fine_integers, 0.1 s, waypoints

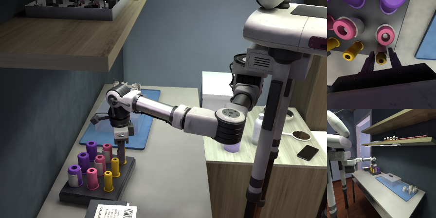R 555 404 866, -1 1 -100, 63 -78 -1, 38. Base. Camera -20 1201 1555, 41 -79 -46, -88 -47 3
55532,40432,86550,-29493,-10491,156,3802,0,0,0

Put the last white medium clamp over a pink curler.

55565,40335,88700,-29526,-10366,9,3802,49,24,-4
